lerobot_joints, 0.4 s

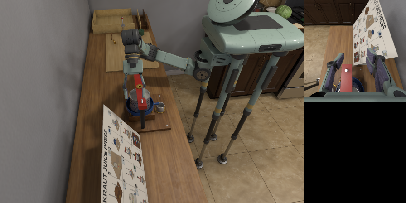R joints 15 105 -51 79 -70 89 -12, 680 354 298, 2 66 -75, 100 -3 1, 62. Torso joints 611. Base. Camera 706 1000 907, -11 -69 -71, -99 15 1
{"j1.pos": 14.5, "j2.pos": 105.3, "j3.pos": -51.3, "j4.pos": 78.7, "j5.pos": -69.8, "j6.pos": 89.5, "j7.pos": -11.5, "grip.pos": 52, "t1.pos": 610.6, "forward.pos": 0.0, "left.pos": 0.0, "turn_left.pos": 0.0}

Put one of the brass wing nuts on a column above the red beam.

{"j1.pos": 27.7, "j2.pos": 105.2, "j3.pos": -46.5, "j4.pos": 89.7, "j5.pos": -66.4, "j6.pos": 93.5, "j7.pos": -4.5, "grip.pos": 32, "t1.pos": 610.6, "forward.pos": 0.0, "left.pos": 0.0, "turn_left.pos": 0.0}
